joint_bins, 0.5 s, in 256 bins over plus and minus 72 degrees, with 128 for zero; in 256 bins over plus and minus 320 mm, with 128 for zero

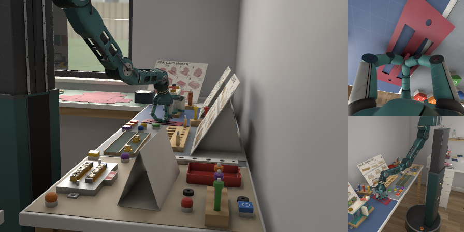R joints -75 36 52 15 -50 157, 207 543 3, 0 0 -100, 3 -100 0, 3, tips 0 -15 136, 6 4 135, -6 4 134. Torso joints 761. Base. Camera 801 -990 372, -32 92 -20, 94 34 4

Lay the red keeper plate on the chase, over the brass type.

128 127 133 127 124 129 0 128 128 128 128 128 128 128 128 128 128 128 128 128
